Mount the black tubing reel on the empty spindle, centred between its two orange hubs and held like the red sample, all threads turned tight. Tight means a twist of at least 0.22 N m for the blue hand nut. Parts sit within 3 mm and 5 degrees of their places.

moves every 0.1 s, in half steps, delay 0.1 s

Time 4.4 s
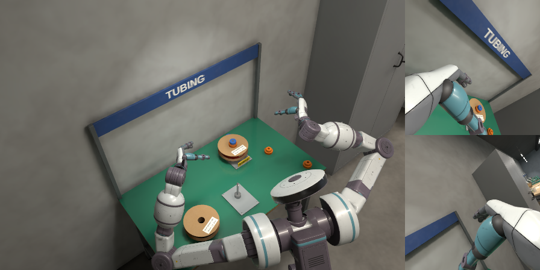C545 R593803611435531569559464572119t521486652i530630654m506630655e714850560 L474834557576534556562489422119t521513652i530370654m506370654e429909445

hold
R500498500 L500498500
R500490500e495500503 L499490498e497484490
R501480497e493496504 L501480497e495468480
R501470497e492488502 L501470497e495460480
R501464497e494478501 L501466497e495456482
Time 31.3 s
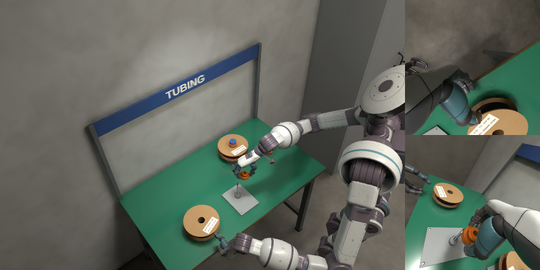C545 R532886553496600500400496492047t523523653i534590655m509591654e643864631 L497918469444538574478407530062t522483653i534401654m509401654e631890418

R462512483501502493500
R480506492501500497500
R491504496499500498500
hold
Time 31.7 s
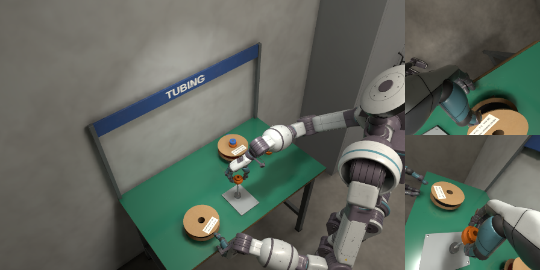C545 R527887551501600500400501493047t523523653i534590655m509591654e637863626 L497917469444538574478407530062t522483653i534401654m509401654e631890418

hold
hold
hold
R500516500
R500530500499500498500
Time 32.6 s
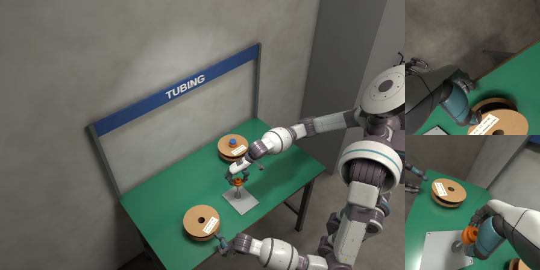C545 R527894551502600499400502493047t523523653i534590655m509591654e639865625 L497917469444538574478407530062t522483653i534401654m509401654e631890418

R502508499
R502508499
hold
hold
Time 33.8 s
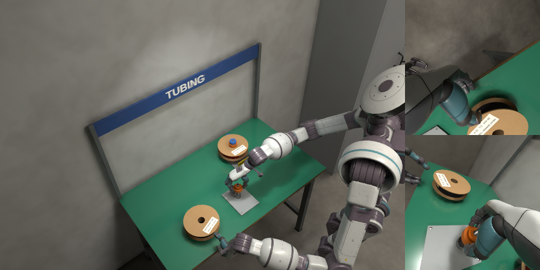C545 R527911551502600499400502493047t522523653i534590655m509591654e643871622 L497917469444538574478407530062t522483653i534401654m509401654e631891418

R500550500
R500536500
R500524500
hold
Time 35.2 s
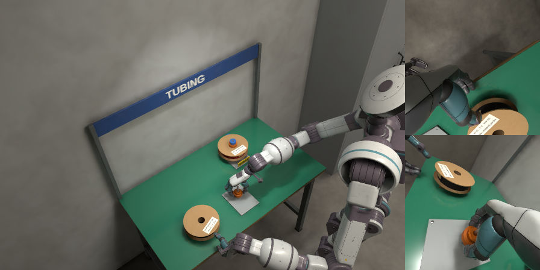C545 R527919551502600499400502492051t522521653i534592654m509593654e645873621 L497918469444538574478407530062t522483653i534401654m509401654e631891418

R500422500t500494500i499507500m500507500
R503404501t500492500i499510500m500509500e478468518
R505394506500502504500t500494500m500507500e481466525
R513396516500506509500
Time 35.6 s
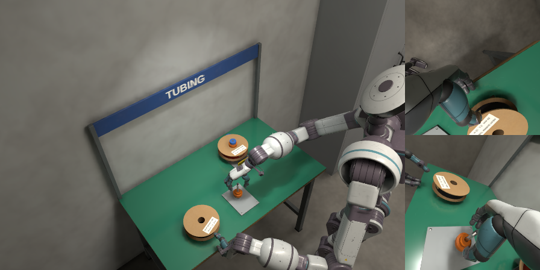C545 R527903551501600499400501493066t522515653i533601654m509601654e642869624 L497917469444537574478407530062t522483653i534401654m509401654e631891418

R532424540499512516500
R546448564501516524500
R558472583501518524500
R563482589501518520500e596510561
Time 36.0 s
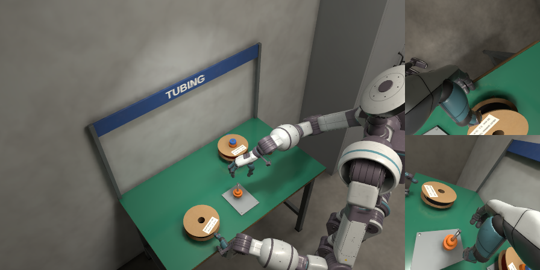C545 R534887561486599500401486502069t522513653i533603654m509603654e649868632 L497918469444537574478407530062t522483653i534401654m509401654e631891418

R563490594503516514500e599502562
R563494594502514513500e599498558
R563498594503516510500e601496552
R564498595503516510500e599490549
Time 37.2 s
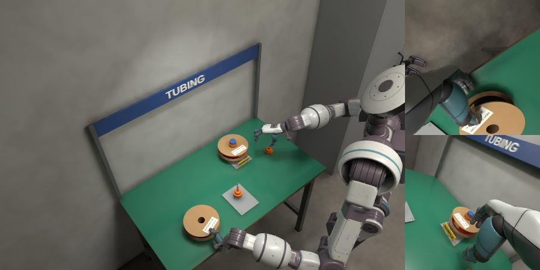C545 R573886620477597508411475539069t522513653i533603654m509603654e707860661 L490919478445538574477408530061t522483653i534401654m509403654e624891423

R548548581494518483500e544468520 L472502537
R537568569492514479500e530480511 L472502534m501497501
R524586548491510478500e513498500 L479502529
R511584530490504480500e500506496 L482500522m500496501
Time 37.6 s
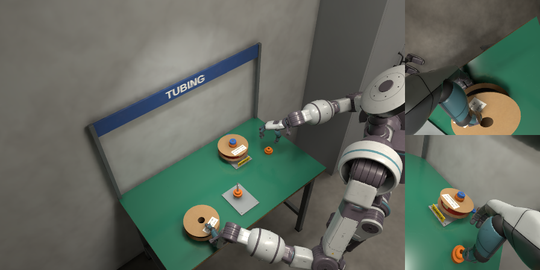C545 R583900637492600504415491551069t522513653i533603654m509603654e718854665 L484919486445539574477408531061t522483653i534401654m509402655e616891429

R505570515493500486500e495510494 L488502515m500497500
R502544508495500491500 L493502508
R501522502 Lm500495500
R500512500499500498500
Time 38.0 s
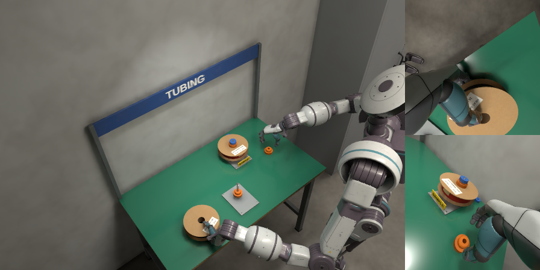C545 R585911639500600500414500551069t522513653i533603654m509603654e717856664 L482919488445539574476408531062t522483653i534400654m509402654e614891430

Li500501500
Lm500495501
Li500502500
hold
Lt500498500i500501500m500499500
L498502501501500502500t500495500i500500501m500504500
L500500500505500504500i500500501m500505500
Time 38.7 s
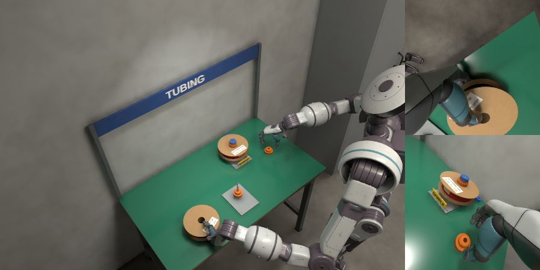C545 R585911639500600500414500551069t522513653i533603654m509603654e717856664 L482919488445539574476408531061t522483653i534400654m509402654e614891431

L500498500508500507500t500496500i500501500m500505500
L502494499511500508500t499496500i500500499m500499500
L504494498512500510500m500499500
L503494496512500510500t500497500
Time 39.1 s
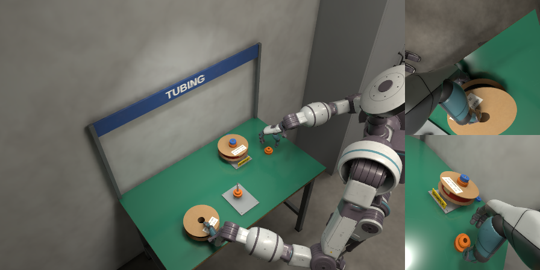C545 R585911639500600500414500552069t522513653i533603654m509603654e717856664 L482918488443532576481405525055t521477653i534400654m509402655e618893431

L503496496511500508500t500496500m500501499
L501496497511500508500
L502498499508500507500t500497500m500502499
L502500499508500507500t500497500m500501499
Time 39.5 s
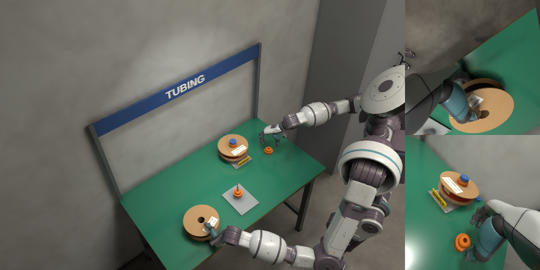C545 R585911639500600500414500552069t522513653i533603654m509603654e717856664 L483917487442523578486403519053t521473653i534399654m509400655e621894431

L500500500507500505500
Lt500497500
L500502500504500503500
L500502500505500504500t500498500m500501500
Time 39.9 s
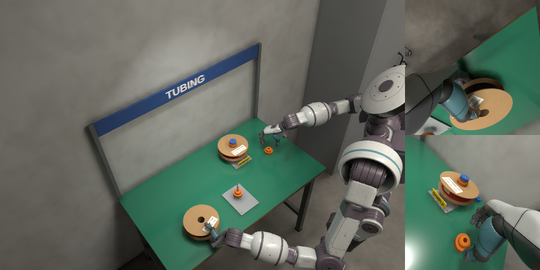C545 R585911639500600500414500552069t522513653i533603654m509603654e717856664 L483916487441520578488402516051t522470653i534398654m509399655e622895432

Lt500498500
Lt500498500
L499502503505500502500t500498500i500501500
L499500503506500504500t499498500
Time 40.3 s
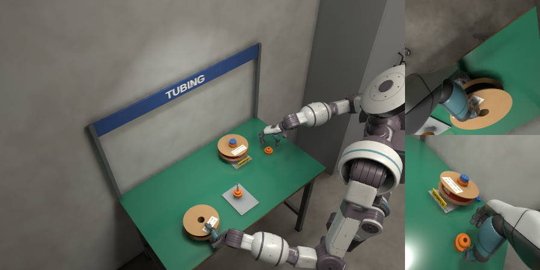C545 R585911639500600500414500552069t522513653i533603654m509603654e717856664 L483916486441519579489402515049t522467653i534398654m510398655e623895432

Lt499498500
Lt500498500
Lt500498500i500501500
Lt500498500
Li500501500
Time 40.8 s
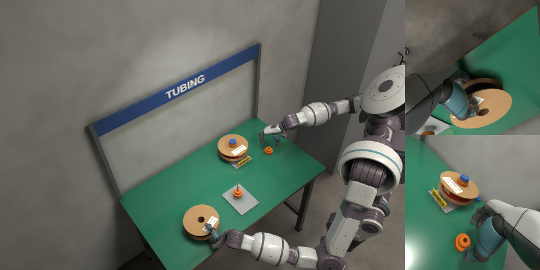C545 R585911639500600500414500552069t522513653i533603654m509603654e717856664 L483916486441517579489402514046t521464653i534397654m510398655e624895432

Lt500498499i499503500m499504499
Lt501486496i499509500m499510498
Lt503475491i499515499m499516496
Lt503472489i499517498m499518495
hold
Lt503473490
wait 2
L500486500507498505500
L501468502511498508500
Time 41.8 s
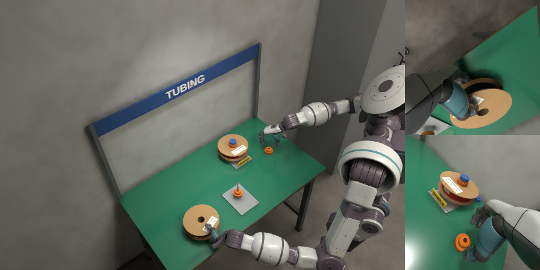C545 R585911639500600500414500552069t522513653i533603654m509603654e717856664 L483916487441517579490402514042t521462652i534400654m509400655e624895432

L505444504512500510500
L510424506511502508500e504496489
L515412508507502505500
L519408511505504504500
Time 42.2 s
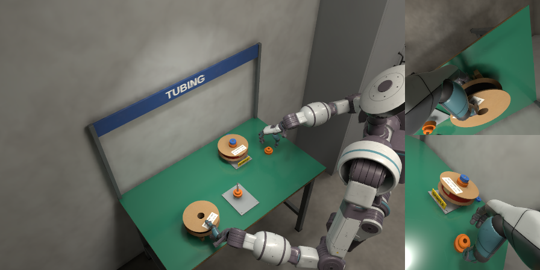C545 R584911639500600500414500552069t522513653i533603654m509603654e717856664 L484903488440510580494400508042t522462652i534400654m509400654e625895431

L522410518505506504500
L529416526506506504500
L542430539505506502500
L554446549504508503500
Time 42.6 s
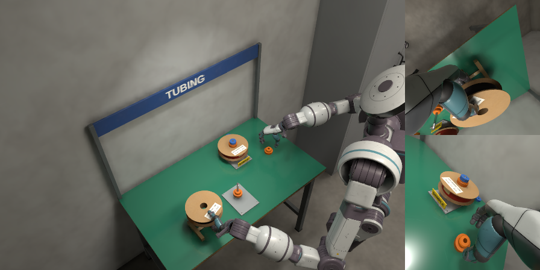C545 R584911639500600500414500552069t522513653i533603654m509603654e717856664 L489887492442508581495400507042t522462652i534400654m509400654e623894429

L563468558504508503500
L565482561504508503500
L566492563504506503500
L566498563504506503500
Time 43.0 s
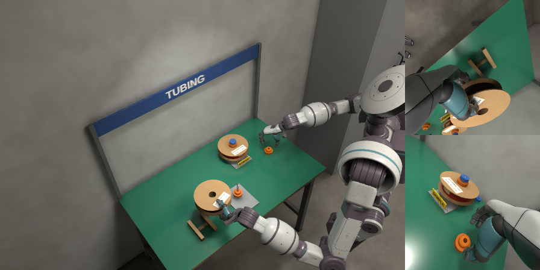C545 R585912639500600500414500552069t522513653i533603654m509603654e717856664 L501880503446508584495400507042t522462652i534400654m509400654e628896431

L566502563504506503500e541514515
L566500563504508503500
L567498562504508503500
L567498562503506501500
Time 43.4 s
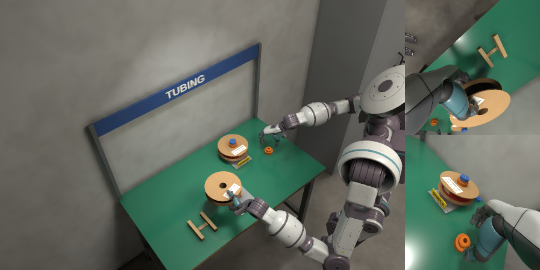C545 R584912639500600500414500552069t522513653i533603654m509603654e717856664 L516880517450508586496400507042t522462652i534400654m509400654e635899434

L566500563504506500500t501472490m500516498
L561500559503506501500
L548500545503506501500
L532498528
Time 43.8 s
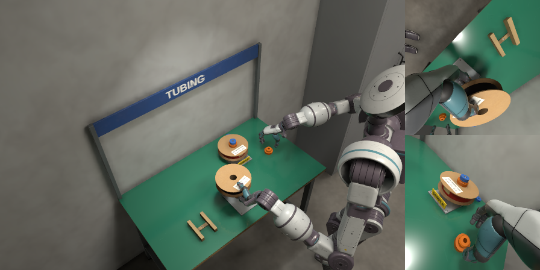C545 R585912639500600500414500552069t522513653i533603654m509603654e717856664 L529881530453508588496400507042t521462652i534400654m510400654e643902439

L517498516
L508498507
L504496503504502503500
hold
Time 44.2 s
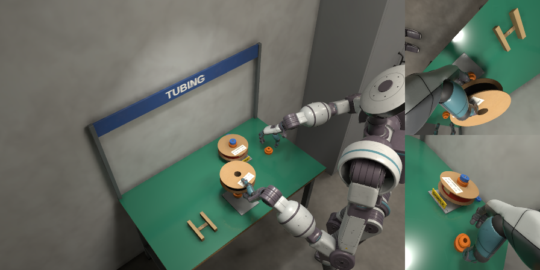C545 R584911639500600500414500552069t522513653i533603654m509603654e717856664 L534881534454508589496400507042t520462652i534400654m510399655e645902441

L500498500505500502500
L500498500505500502500
hold
Rt500502500i500498500m500498500 L502500499
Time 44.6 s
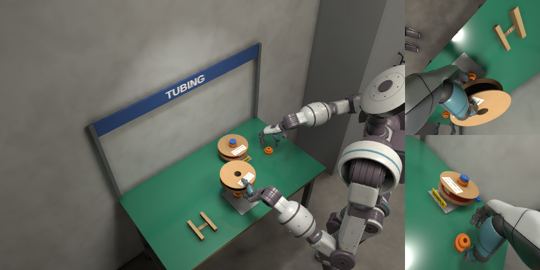C545 R585912639500600500414500552069t522513653i533603654m509603654e717856664 L534881534455507589496400506042t520462652i534400654m510399655e645902441

L501516502499500498500
R502502499 L500536504497500495500t504473490m499517496
R500514500 L500554504497500495500e507498496
R500528500 L499562503497500495500e513500495
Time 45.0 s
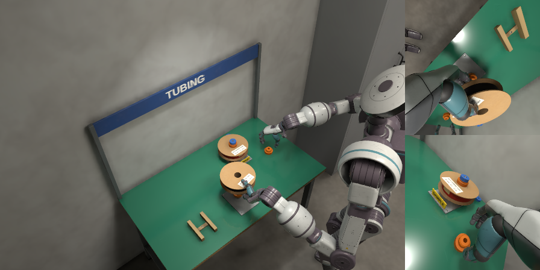C545 R585912639500600500414500552066t522515653i533601654m509601654e717856663 L534887535455510589494401508042t521462652i534400654m510400654e646902441

R500538500 L500568500e524500499
R500540500500500500500 L501566502e530500502
R503544501 L503562501e531500500
R502544499 L503554501
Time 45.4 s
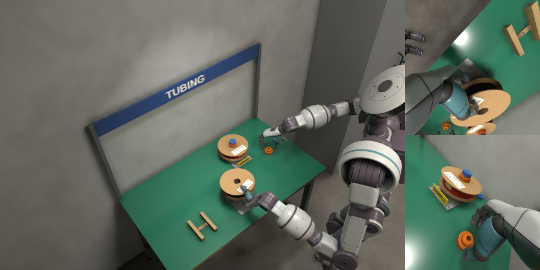C545 R584920640500600500414501552066t522515653i533601654m509601654e718859661 L534902535456513589491401510042t521462653i534400654m510400654e651903441

R502534499 L502540499
R500522500 L502526499
R500514500 L502512499
R502510499 L502510499
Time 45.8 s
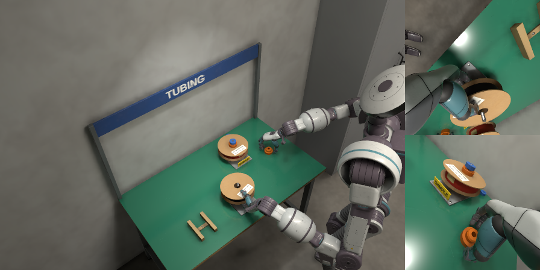C545 R584927640500600500414500551066t522515653i533601654m509601654e718861660 L534910535455513589492401510042t521463653i534400654m510400654e654903441

L501510502
L498502501
R500500500
hold
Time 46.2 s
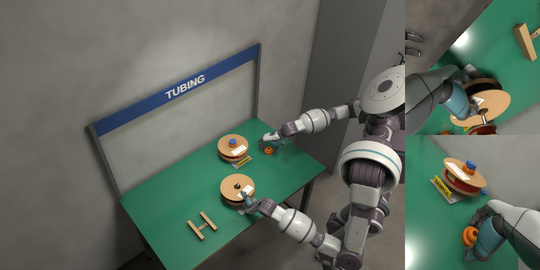C545 R584927639500600500414500552066t522515653i533601654m509601654e718861659 L534912535455513589491401510042t522462653i534400654m510400654e654903441

L501498502
hold
Rt500502500i500498500m500498500 L501500502498500501500t501479493i499512499m499512498
Rt500505500i500495500m500495500 L501498502t500493498i500504500m500504500
R503502501500502500500 L500496500500500500500t500501500i500499500m501500500
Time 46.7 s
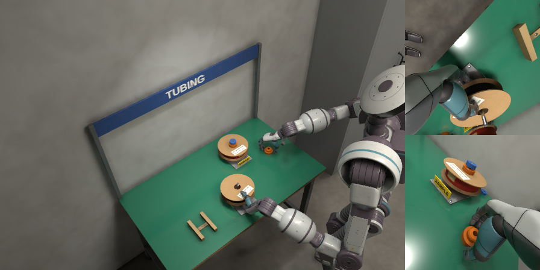C545 R584928639500600500414500552062t522517653i533599654m509599654e718861659 L534912535455514588492401512043t521463653i534400654m509400654e654903441

Rt500504500i500495500m500495500 L501496502495500498500m500499500
R500502500500500500500t500504500i500495500m500495500 L498498501489500496500
Ri500495500m500495500 L498500501484500495500t500501500i500499500
Rt500504500i500495500m500495500 L498504501481500494500t500503500i500498500m500498500
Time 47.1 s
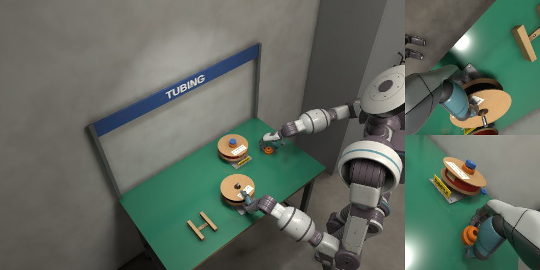C545 R585928639500600500415500552052t522521653i533593654m509593654e718862659 L534912535456520587490402517046t521464653i534398654m510397654e652903442

Rt500499500i500501500m500499500 L500506500484500495500t500511500i500494500m500494499
Rt500507499i500498499m500498499 L501506497487500496500t500518500i499490500m500490499
Rt501516497i500494499m500494498 L510504484491500496500t500518500i499491500m500493500
Rt501522496i499490498m499491497 L519500466i500498500m500498500
